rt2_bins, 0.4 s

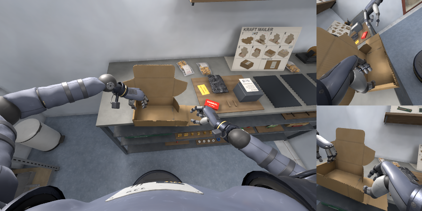R 418 -199 947, 34 56 -76, 93 -5 37, 16, tips 14 25 124, 15 69 126, 7 43 74, -10 40 66, -21 39 59. L 498 74 934, -1 0 -100, -20 98 0, 31, tips 15 -24 124, 21 -70 126, 4 -70 126, -12 -70 122, -27 -72 109. Base. Head -4 56. Camera 122 -6 1500, 56 -3 -83, -6 -100 0

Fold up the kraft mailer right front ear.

0 128 128 128 128 128 128 212 128 128 128 128 128 128 128 128 128 128 128 128 128 128 128 128 102 128 129 127 157 174 128 128 128 128 128 128 128 128 128 128 128 128 128 128 128 128 128 128 128 128
